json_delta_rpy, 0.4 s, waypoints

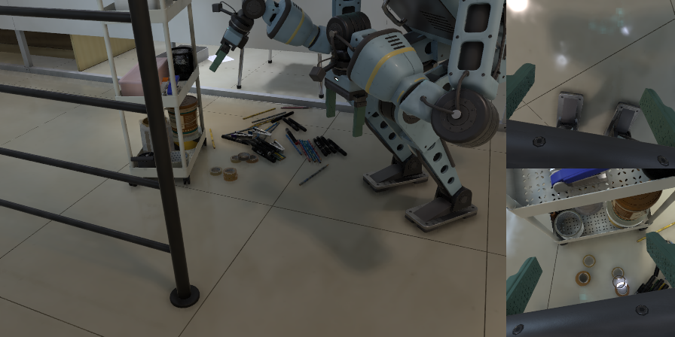R 484 -419 393, 50 -32 -80, -44 -89 7, 110. L 336 99 363, 0 0 -100, 0 -100 0, 110. Camera 866 964 812, -29 -82 -49, -93 35 -4

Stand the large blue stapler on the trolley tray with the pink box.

{"done": true}
